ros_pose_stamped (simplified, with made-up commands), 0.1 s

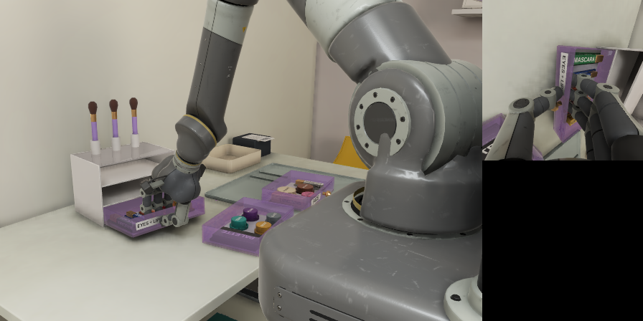R 675 -192 51, 54 -9 -84, 83 -9 54, 0, tips 0 -11 175, 30 11 178, 0 11 178, -30 10 179. Base. Camera -69 484 460, 58 -77 -26, -79 -61 1
pose: {position: {x: 0.6749, y: -0.1919, z: 0.0509}, orientation: {x: 0.718, y: 0.636, z: 0.179, w: 0.221}}
gripper: {position: 0.0000}
thumb: {thumb_x: 0.0000, thumb_y: -0.0115, thumb_z: 0.1748}
index: {index_x: 0.0303, index_y: 0.0113, index_z: 0.1779}
middle: {middle_x: 0.0000, middle_y: 0.0108, middle_z: 0.1783}
ring: {ring_x: -0.0303, ring_y: 0.0102, ring_z: 0.1786}
base: {forward: 0.0000, left: 0.0000, turn_left: 0.000}

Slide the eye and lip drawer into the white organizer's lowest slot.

pose: {position: {x: 0.6813, y: -0.1989, z: 0.0460}, orientation: {x: 0.708, y: 0.637, z: 0.193, w: 0.237}}
thumb: {thumb_x: 0.0000, thumb_y: 0.0156, thumb_z: 0.1598}
index: {index_x: 0.0303, index_y: -0.0058, index_z: 0.1699}
middle: {middle_x: 0.0000, middle_y: -0.0071, middle_z: 0.1701}
ring: {ring_x: -0.0303, ring_y: -0.0087, ring_z: 0.1695}
base: {forward: 0.0002, left: 0.0000, turn_left: 0.000}
